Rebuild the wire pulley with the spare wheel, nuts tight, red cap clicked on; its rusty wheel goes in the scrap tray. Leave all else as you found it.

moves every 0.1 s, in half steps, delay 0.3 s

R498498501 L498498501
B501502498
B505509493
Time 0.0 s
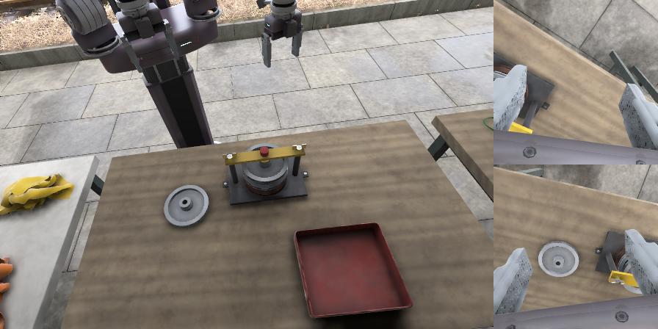C554 R430585404500600500589500546094e384488439 L517603429500600500588500547094e481499466

B511518487
R505500502 B517527481
B522535475
B526541469
B530547465
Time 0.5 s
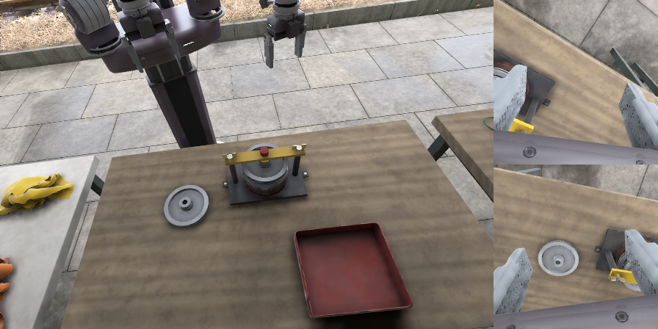C554 R432585403501600500590499544094e387488439 L520603426501600499590499544094e485499464

B533552461
B535555459
B536555458
B537556458
B536556458
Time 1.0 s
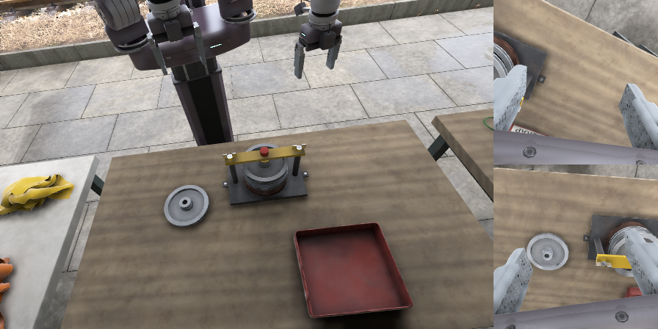C554 R452585396500600500595500532094e409488438 L542603408500600499595500532094e509499451

B534552461
B531549464
B528543468
B524537472
B519530477
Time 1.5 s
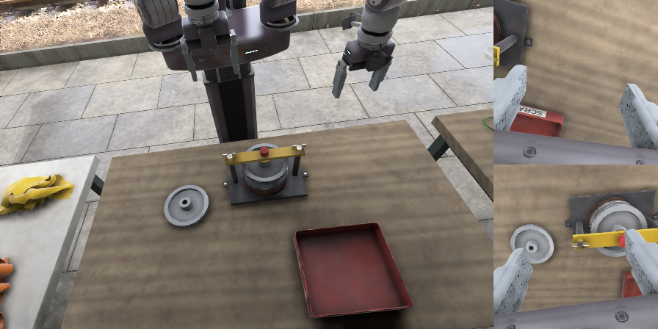C554 R473585385500600500599500517094e437488433 L564604382500600500599500517094e538499430

B513522484
B507513491
hold
hold
hold
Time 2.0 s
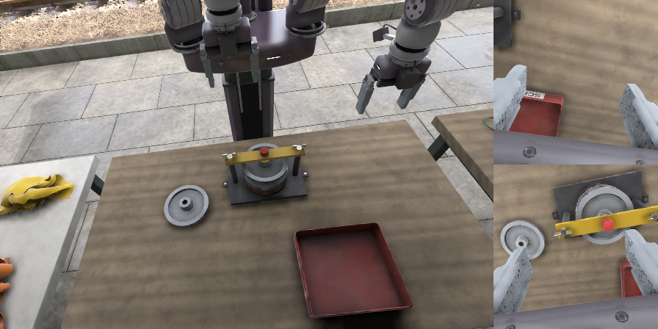C554 R483585377500600500600500508094e453488428 L574604366500600500600500509094e553499415

hold
hold
hold
hold
hold
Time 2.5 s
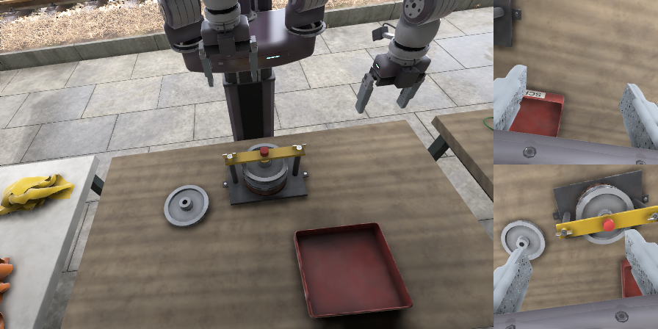C554 R483585377500600500600500508094e454488428 L573603367500600499600500508094e554499414

hold
hold
R496502496500500500460 L479494503500500500460
R493508490500500500460 L457490503500500500460
R487512487500500500465 L438486506500500500465
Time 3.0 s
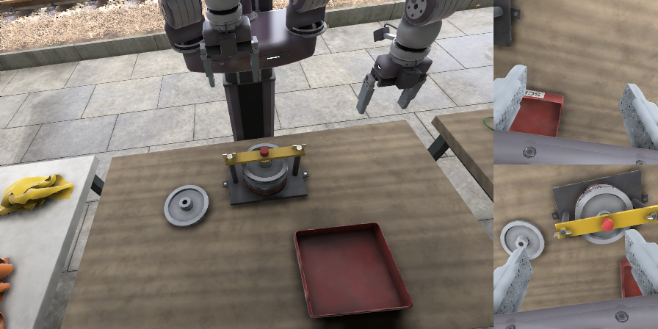C554 R483585377500600500600500508094e454488428 L573603367500600499600500508094e554499414

R483514484 L421484508
R482516482 L411480509
R482518478 L402478509
R483518475 L399478508
R483518475 L402478509
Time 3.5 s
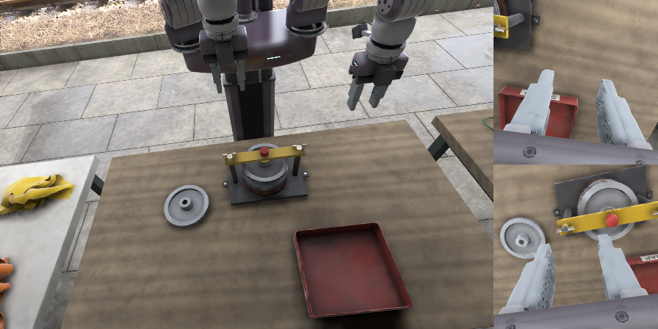C554 R481588373500600501600500508044e455489425 L559601367500600500600500508044e548497417

R486516480 L415482509501500502500
R488510486498498501500 L430486508
R491506491 L447488506
R495504494 L465490506
L484494504
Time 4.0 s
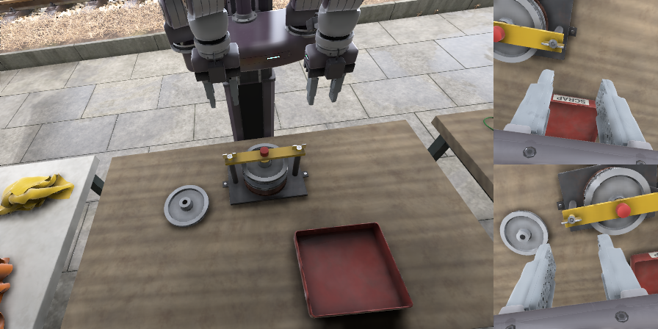C554 R476593367500600501600500508044e456492418 L534596369501600500600499509044e537494422

hold
hold
L499500503
hold
hold
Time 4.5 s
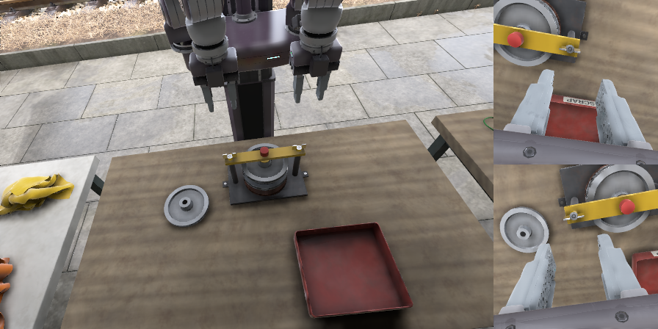C554 R475594365500600500600500509044e456493416 L527594369500600500600500508044e534493423

R497498504 L499498503
L497496504
R500498504
hold
hold
hold
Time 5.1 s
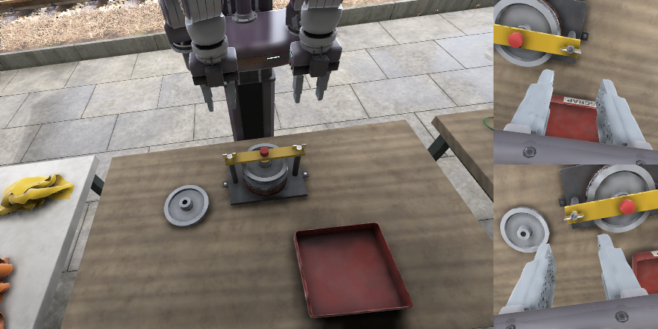C554 R475594365500600500600500509044e456493416 L527594369500600500600500509044e534493423

R499502503 L501502502
R499512503e500514500 L501512502e499514498
R499526503e498530501 L499526503e500530500
R498538501e500540500 L499540503e499540498
R500548500e502544495 L499550503e499544494
R501550502e502544495 L501548502e499544494
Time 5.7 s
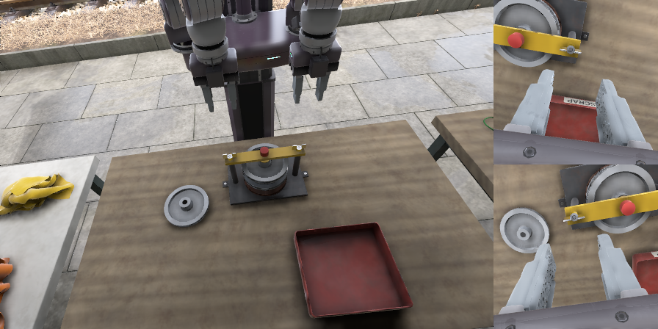C554 R475596365500600500600500509044e456494416 L527595369500600500600500508044e534494423

R499542503e500540500 L501540502e499542498
R500536504e498538501 L500536504e501540502
R500536504e498538501 L500536504e500540500
R499538503e500540500 L499536503e499540498
R498538501e499540498 L499538503e499542498
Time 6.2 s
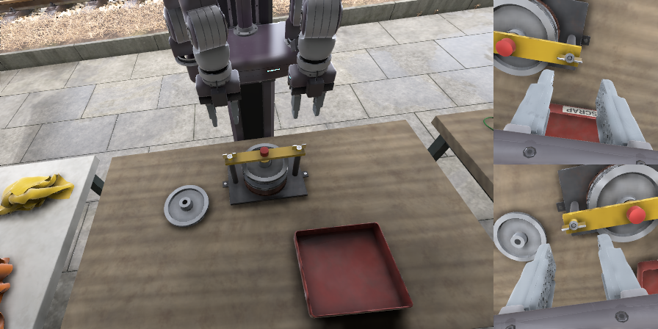C554 R475608365500600500600500509044e456505415 L527608369500600500600500509044e534506422

R501536502e500538500 L499538503e499540498
R501536502e500538500 L499536503e499538498
R499536503e498538501 L499536503e500538500
R499528503e496536506 L501528502e500538504
R499514503e496526506 L501514502e501526506
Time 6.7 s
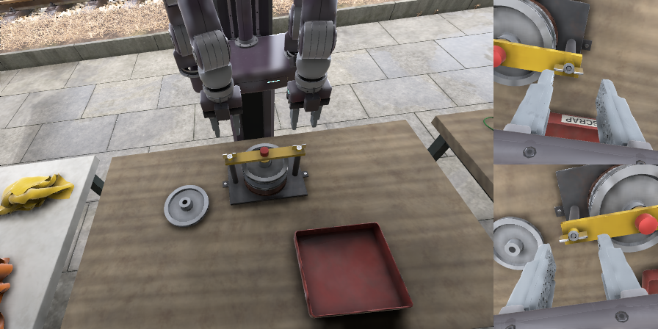C554 R475618365500600500600500509044e456516415 L527618370500600500600500509044e534516422

hold
hold
hold
hold
R502502499 L499502498
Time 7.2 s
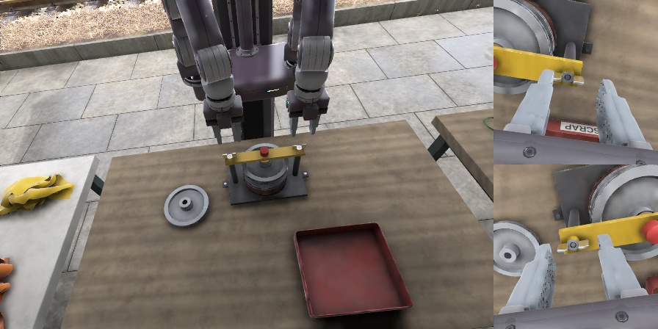C554 R475625365500600500600500509044e456523417 L527625370500600500600500509044e534524423

R513508489 L502514481
R524518477499500498500 L506526462
R532526466 L507532452
R537528462 L506532454500500500500
R535524467 L504534476
